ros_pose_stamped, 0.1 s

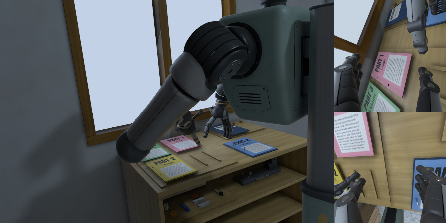R 484 -278 76, 7 22 -97, -29 -93 -23, 115, tips 0 -68 145, 23 66 147, 0 65 147, -23 66 147. L 567 -168 112, 52 -67 -53, -72 0 -70, 126, tips 0 76 145, 23 -74 147, 0 -74 147, -23 -74 147. Base. Camera -289 700 495, 74 -64 -22, -67 -74 -10
right_pose: {position: {x: 0.4836, y: -0.2784, z: 0.0761}, orientation: {x: -0.982, y: 0.152, z: -0.016, w: 0.113}}
right_gripper: {position: 0.1155}
right_thumb: {thumb_x: 0.0000, thumb_y: -0.0677, thumb_z: 0.1452}
right_index: {index_x: 0.0230, index_y: 0.0659, index_z: 0.1468}
right_middle: {middle_x: 0.0000, middle_y: 0.0655, middle_z: 0.1471}
right_ring: {ring_x: -0.0230, ring_y: 0.0661, ring_z: 0.1465}
left_pose: {position: {x: 0.5669, y: -0.1685, z: 0.1120}, orientation: {x: -0.518, y: 0.707, z: -0.482, w: 0.013}}
left_gripper: {position: 0.1261}
left_thumb: {thumb_x: 0.0000, thumb_y: 0.0757, thumb_z: 0.1449}
left_index: {index_x: 0.0230, index_y: -0.0741, index_z: 0.1465}
left_middle: {middle_x: 0.0000, middle_y: -0.0741, middle_z: 0.1465}
left_ring: {ring_x: -0.0230, ring_y: -0.0741, ring_z: 0.1465}
base: {forward: 0.0000, left: 0.0000, turn_left: 0.000}

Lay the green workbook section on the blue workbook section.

right_pose: {position: {x: 0.5207, y: -0.2398, z: 0.0749}, orientation: {x: -0.982, y: 0.152, z: -0.018, w: 0.114}}
right_gripper: {position: 0.1153}
right_thumb: {thumb_x: 0.0000, thumb_y: -0.0681, thumb_z: 0.1452}
right_index: {index_x: 0.0230, index_y: 0.0658, index_z: 0.1468}
right_middle: {middle_x: 0.0000, middle_y: 0.0658, middle_z: 0.1470}
right_ring: {ring_x: -0.0230, ring_y: 0.0662, ring_z: 0.1464}
left_pose: {position: {x: 0.6062, y: -0.1300, z: 0.1098}, orientation: {x: -0.516, y: 0.707, z: -0.483, w: 0.008}}
left_thumb: {thumb_x: 0.0000, thumb_y: 0.0747, thumb_z: 0.1445}
base: {forward: 0.0001, left: 0.0003, turn_left: 0.000}
